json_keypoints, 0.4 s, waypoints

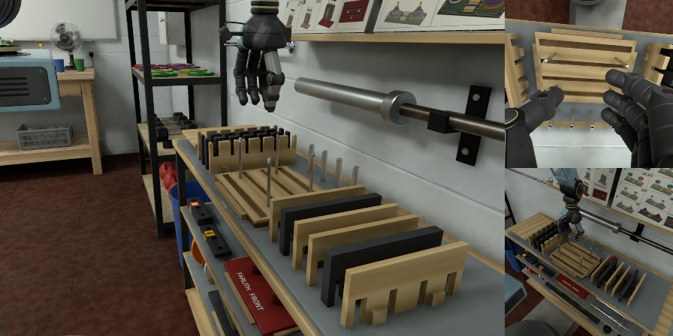R 597 -50 263, 0 5 -100, 8 100 5, 53, tips 0 -47 176, 30 30 178, 0 30 178, -30 30 178. Camera 180 -798 389, 44 83 -33, 89 -46 1
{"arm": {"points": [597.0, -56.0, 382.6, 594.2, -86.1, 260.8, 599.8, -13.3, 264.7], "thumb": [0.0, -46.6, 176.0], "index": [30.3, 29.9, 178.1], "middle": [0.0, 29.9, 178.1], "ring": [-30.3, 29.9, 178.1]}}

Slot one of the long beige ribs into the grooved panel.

{"arm": {"points": [641.6, 35.8, 363.6, 640.2, 22.5, 242.1, 644.5, 67.8, 245.7], "thumb": [0.0, -27.7, 176.1], "index": [30.3, 19.0, 178.2], "middle": [0.0, 18.9, 178.2], "ring": [-30.3, 18.9, 178.2]}}
